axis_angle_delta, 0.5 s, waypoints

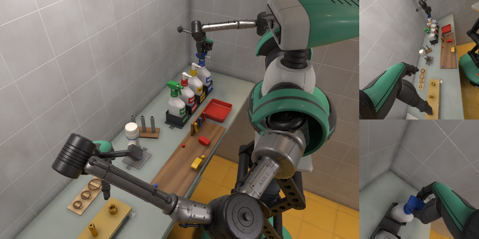R 378 -581 1057, -2 0 -100, -26 -97 0, 22, tips 15 27 124, 23 65 126, 6 65 125, -10 43 56, -22 42 51. L 439 422 1259, 0 1 -100, -35 94 0, 96, tips 15 12 123, 21 -106 124, 4 -106 125, -13 -107 122, -28 -104 102. Base. Camera 156 784 1823, 19 -72 -67, -97 -24 -2

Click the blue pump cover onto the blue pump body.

right position: 0.1 0.1 -0.3; rotation: -0.68 -0.21 0.70 1.2; gripper: 0.7; thumb: 0.3 2.9 -1.0; index: -0.2 -1.5 -0.5; middle: -0.1 -1.4 -0.6; ring: 0.0 -0.1 0.0; little: 0.0 0.0 0.0
left position: 0.0 0.0 0.0
base: 0.0 0.0 0.0
